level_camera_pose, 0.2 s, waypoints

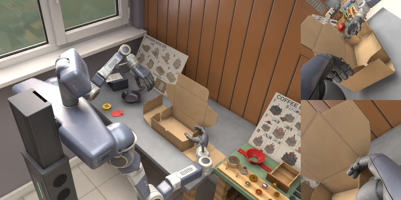R 226 1089 1141, -60 13 79, 79 -7 61, 55, tips 18 13 125, 24 82 125, 10 83 125, -9 40 65, -21 39 58. L -28 1001 1415, 20 98 -6, -73 19 66, 58, tips 15 -10 124, 21 -84 126, 4 -84 125, -13 -84 122, -28 -87 109. Base. Camera 1175, 0 61 79, 100 -1 0
R556772535440513579579493561055t500500500i500500500m500500500r500500500l500500500 L493750604520598494427519566058t500500500i500500500m500500500r500500500l500500500 B500500500

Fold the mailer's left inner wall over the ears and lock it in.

R556775535440512579579496561055t497499500m496500500 L492751605521597493427521565074t501509500i500492500m500492500r500492500l500493498
